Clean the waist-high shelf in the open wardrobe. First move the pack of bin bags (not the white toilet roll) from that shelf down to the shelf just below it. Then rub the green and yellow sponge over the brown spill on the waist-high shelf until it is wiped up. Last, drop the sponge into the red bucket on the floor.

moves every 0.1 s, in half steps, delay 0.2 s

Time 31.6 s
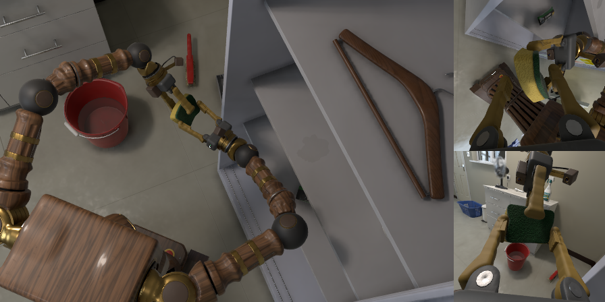C570 R479845411420497560560507580074e545812311 L476846413554573459563432462068e386784388

L497500495500500500460
L497498495500500500460
L497498495500500500460
L497498495500500500465
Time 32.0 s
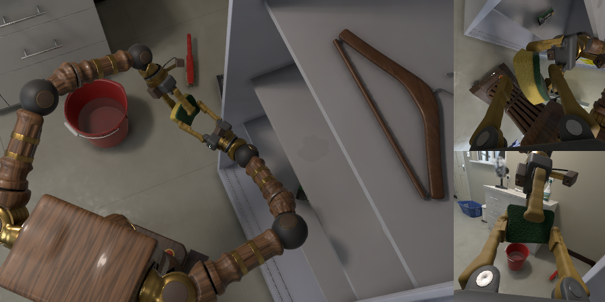C570 R479845411420497560560507580074e545812311 L476846413555573458562432462063e386784388

hold
hold
hold
hold
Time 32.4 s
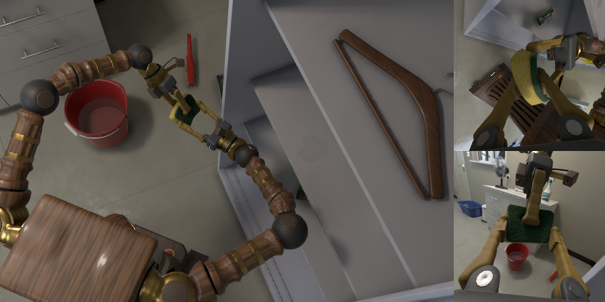C570 R479845411420497560560507580074e545812311 L476846413555573458562431462021e386784388

R499500498500500502526
hold
hold
R499498496500500500500
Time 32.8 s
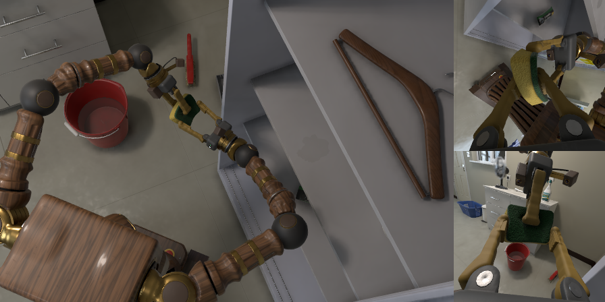C570 R479845411420497560560507580085e545812311 L476846413555573458562431462021e386784388

hold
hold
hold
hold
